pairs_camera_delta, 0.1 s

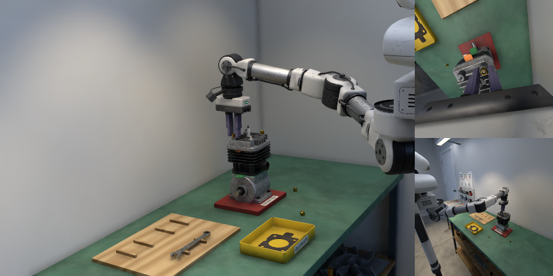R 88 -17 1794, 6 97 25, -74 -13 66, 20. Base. Camera 680, -6 -97 -25

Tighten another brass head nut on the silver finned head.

rotation rx=-1.7 ry=-29.1 rz=-7.4 | base forward=+0 left=+0 turn_left=+0.0
